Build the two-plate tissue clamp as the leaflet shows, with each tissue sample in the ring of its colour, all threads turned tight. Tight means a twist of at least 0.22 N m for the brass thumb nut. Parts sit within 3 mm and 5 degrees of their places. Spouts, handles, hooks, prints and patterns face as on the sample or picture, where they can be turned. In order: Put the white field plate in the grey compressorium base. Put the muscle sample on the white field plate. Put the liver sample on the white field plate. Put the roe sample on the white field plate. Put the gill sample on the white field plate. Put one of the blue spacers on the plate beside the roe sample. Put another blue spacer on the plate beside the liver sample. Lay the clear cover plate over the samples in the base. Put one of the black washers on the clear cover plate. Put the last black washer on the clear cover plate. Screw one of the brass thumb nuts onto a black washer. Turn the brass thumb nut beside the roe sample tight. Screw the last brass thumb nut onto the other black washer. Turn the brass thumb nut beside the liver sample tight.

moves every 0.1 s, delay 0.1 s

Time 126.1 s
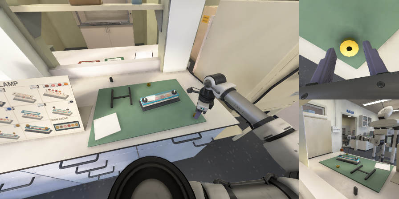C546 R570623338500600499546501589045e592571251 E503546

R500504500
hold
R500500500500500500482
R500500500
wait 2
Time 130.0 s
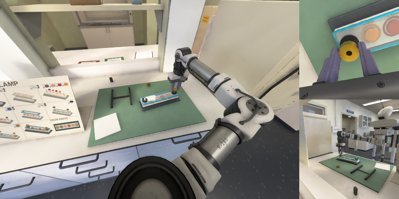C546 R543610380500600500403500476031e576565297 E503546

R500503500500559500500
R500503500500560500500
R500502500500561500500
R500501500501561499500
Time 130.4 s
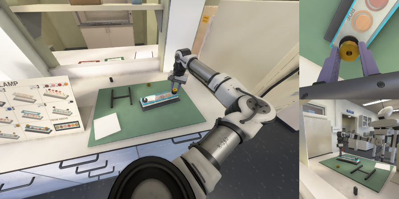C546 R543611380500600500415500553031e576563297 E503546

R500500500500561499500
R500500500500561500500
R500500500500561500500
R500500500500561499500
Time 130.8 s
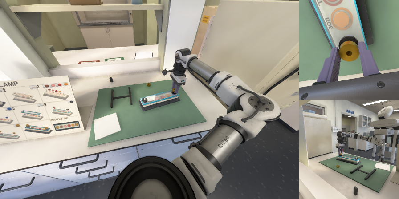C546 R543612380500600500483500599031e576560296 E503546

R500500500500561500500
R500500500500560500500
R500500500500560499500
R500500500500561499500
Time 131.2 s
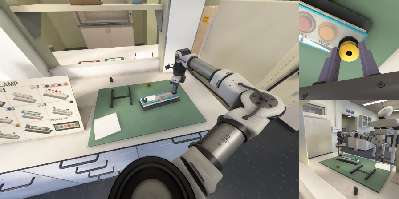C546 R543612380500600500562500579031e575557296 E503546

R500500500500561499500
R500500500500561499500
R500500500500561499500
R500500500500561499500
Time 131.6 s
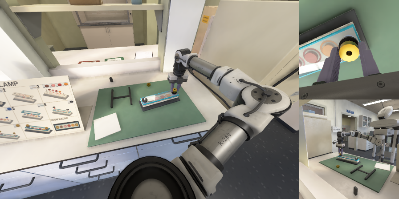C546 R543612380500600500600500506031e574552295 E503546

R500500500500561499500e499497499
R500500500500561499500
R500500500500561499500e500502501
R500500500500560499500e501502499
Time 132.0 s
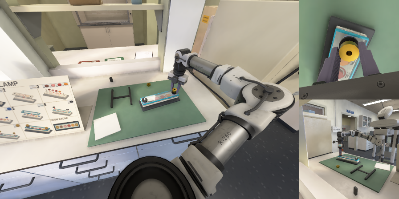C546 R543612380500600500571500430031e573550295 E503546

R500500500500560499500
R500500500500561499500e499498500
R500500500500561499500e500501500
R500500500500561500500
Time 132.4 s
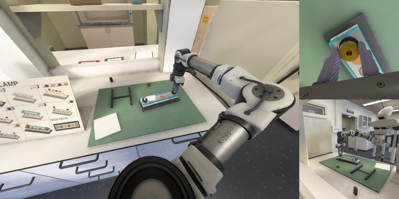C546 R543612380500600500506500400031e573549295 E503546

R500500500500561500500
R500500500500558500510
R500500500500538500508
R500500500500516500500
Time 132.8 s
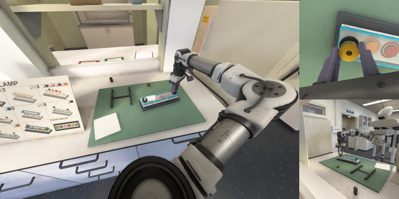C546 R543612380500600500425500434031e572547295 E503546

hold
hold
hold
R500500500500496500500
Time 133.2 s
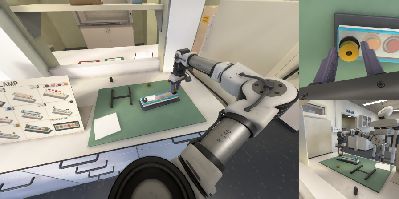C546 R543612380500600500421500439039e571546295 E503546

R500500500500477500500
R500500500500455500500
R500501500500442500500
R500501500500439500500
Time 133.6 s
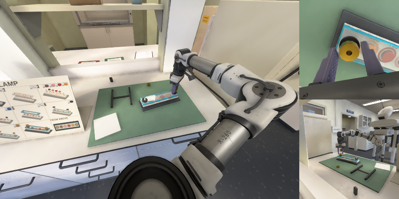C546 R543612380500600500451500413039e572548295 E503546

R500500500500439500500
R500500500499439500500
R500500500499439500500
R500500500500439500500
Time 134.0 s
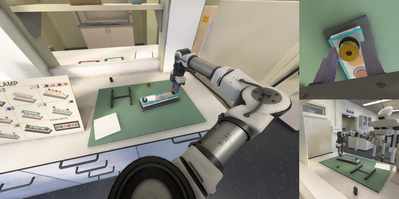C546 R543612380500600500523500403039e574552295 E503546

R500500500500439500500e504514501
R500500500500439500500
R500501500500440500500
R500500500500440500500
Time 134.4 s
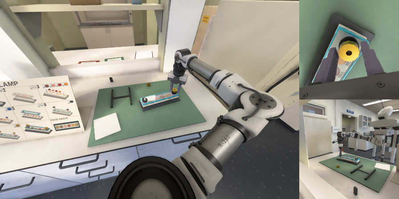C546 R543612380500600500592500462039e575558296 E503546

R500500500500439500500
R500500500500439500500
R500500500499439500500
R500500500499439500500
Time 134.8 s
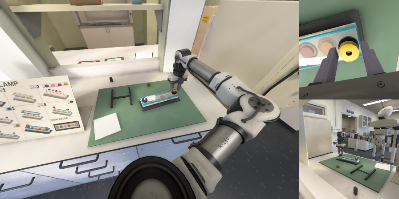C546 R543612380500600500590500543039e576561296 E503546

R499500500500439500500
R500500500500439500500
R500500500500439500500
R500500500499439500500
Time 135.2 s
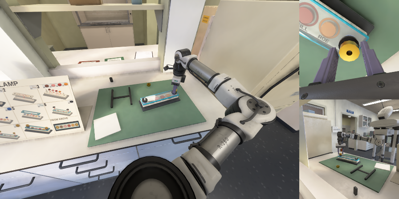C546 R543612380500600500528500596039e576563297 E503546

R500501500499439500500
R500500500500439500500
R500500500500439501500
R500500500500439500500
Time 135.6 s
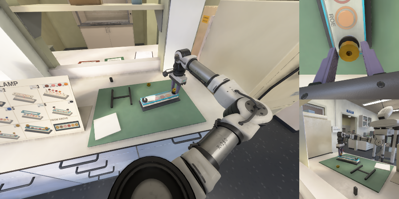C546 R543612380500600500447500585039e576566297 E503546

R500500500500439500500e500508502
R500500500500439500500
R500500500499440500500
R500500500499443500488
